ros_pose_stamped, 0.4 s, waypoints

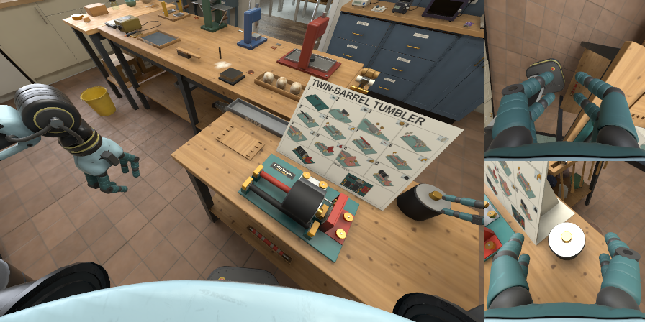R 345 -565 157, 68 19 -71, 25 -97 -3, 112, tips 19 -66 131, 19 66 131, -19 65 131, -19 -66 131. L 333 337 176, 0 0 -100, 96 -27 0, 30, tips 19 23 131, 19 -23 131, -19 -23 131, -19 23 131. Base. Camera 124 5 581, 58 5 -81, 8 -100 0
right_pose: {position: {x: 0.3453, y: -0.5653, z: 0.1568}, orientation: {x: -0.917, y: -0.111, z: -0.379, w: 0.060}}
right_gripper: {position: 0.1117}
right_thumb: {thumb_x: 0.0187, thumb_y: -0.0663, thumb_z: 0.1310}
right_index: {index_x: 0.0186, index_y: 0.0664, index_z: 0.1306}
right_middle: {middle_x: -0.0186, middle_y: 0.0654, middle_z: 0.1309}
right_ring: {ring_x: -0.0186, ring_y: -0.0656, ring_z: 0.1307}
left_pose: {position: {x: 0.3329, y: 0.3367, z: 0.1757}, orientation: {x: 0.796, y: 0.605, z: 0.000, w: 0.001}}
left_gripper: {position: 0.0303}
left_thumb: {thumb_x: 0.0187, thumb_y: 0.0231, thumb_z: 0.1309}
left_index: {index_x: 0.0186, index_y: -0.0235, index_z: 0.1309}
left_middle: {middle_x: -0.0186, middle_y: -0.0230, middle_z: 0.1309}
left_ring: {ring_x: -0.0186, ring_y: 0.0230, ring_z: 0.1310}
base: {forward: 0.0000, left: 0.0000, turn_left: 0.000}

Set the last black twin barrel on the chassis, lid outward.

right_pose: {position: {x: 0.3855, y: -0.5580, z: 0.0516}, orientation: {x: -0.916, y: -0.118, z: -0.379, w: 0.049}}
right_gripper: {position: 0.1114}
right_index: {index_x: 0.0186, index_y: 0.0662, index_z: 0.1307}
right_ring: {ring_x: -0.0186, ring_y: -0.0655, ring_z: 0.1308}
left_pose: {position: {x: 0.3330, y: 0.3368, z: 0.1756}, orientation: {x: 0.796, y: 0.605, z: -0.001, w: 0.000}}
left_thumb: {thumb_x: 0.0188, thumb_y: 0.0227, thumb_z: 0.1308}
left_middle: {middle_x: -0.0186, middle_y: -0.0233, middle_z: 0.1309}
left_ring: {ring_x: -0.0186, ring_y: 0.0225, ring_z: 0.1306}
